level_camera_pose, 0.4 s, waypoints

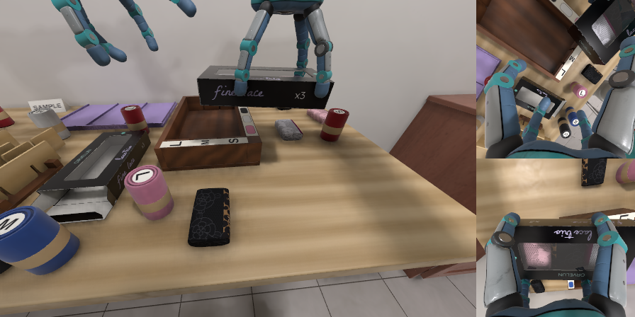R 57 54 267, 0 100 1, -68 -1 74, 126, tips 0 -72 122, 72 0 122, 0 72 122, -72 0 122. L -151 15 273, 26 97 2, 96 -26 -5, 106, tips 0 98 106, 63 0 123, 0 -21 123, -63 0 123. Base. Camera 215, 0 62 79, 100 0 0
R514514317500600501432499574126t500500500i500500500m500500500r500500500 L462504318526597502596474495106t500500500i500500500m500500500r500500500 B500500500

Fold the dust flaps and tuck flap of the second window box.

R514513317500600501432499574116t499515504i482497505m497479505r519497505 Li499500500r501500500 B498488630
